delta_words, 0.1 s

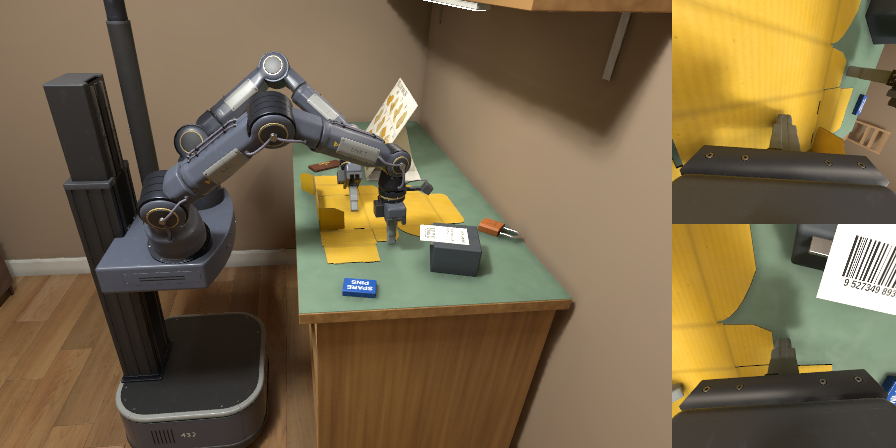R 155 608 986, 6 100 1, 12 0 -99, 0. L 65 610 1168, 8 76 -65, 7 -65 -76, 0. Base. Camera 626, 1 50 87, 100 -2 0

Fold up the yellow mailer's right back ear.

R right 1 down 1 tipaway 0 L left 3 down 8 near 1 tipaway 1 tipleft 1 B500500500
